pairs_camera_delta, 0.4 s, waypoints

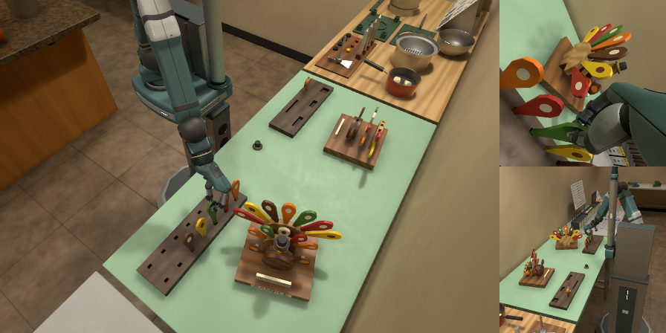R -108 113 891, -25 82 51, 81 47 -34, 3, tips 16 36 124, 21 54 126, 4 53 125. Base. Camera 920, 1 -60 -80

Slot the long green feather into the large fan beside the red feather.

position x=+0 y=-13 z=-17 rotation rx=+0.1 ry=+0.0 rz=-0.1 grip=-3 thumb thumb_x=+2 thumb_y=+19 thumb_z=-7 index index_x=-1 index_y=-12 index_z=-5 middle middle_x=+1 middle_y=-7 middle_z=-3 | base forward=+0 left=+0 turn_left=+0.0
